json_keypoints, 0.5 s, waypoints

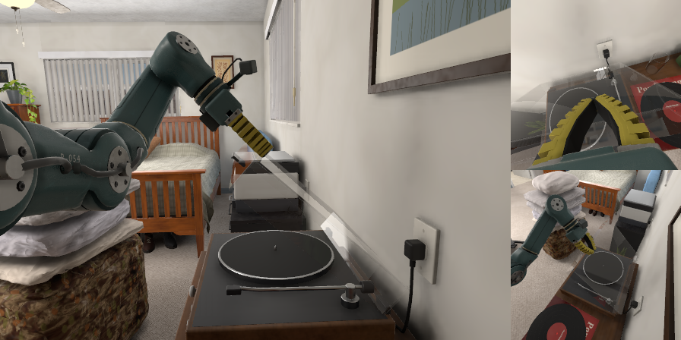R 410 -244 348, 0 -68 -73, -100 0 0, 0. Camera -190 -201 415, 98 -4 -17, -4 -100 -2
{"arm": {"points": [409.2, -162.7, 435.6, 419.6, -244.3, 347.7, 399.6, -244.3, 347.7]}}

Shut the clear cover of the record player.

{"arm": {"points": [410.3, -85.7, 343.0, 420.7, -170.1, 257.6, 400.2, -170.0, 257.5]}}
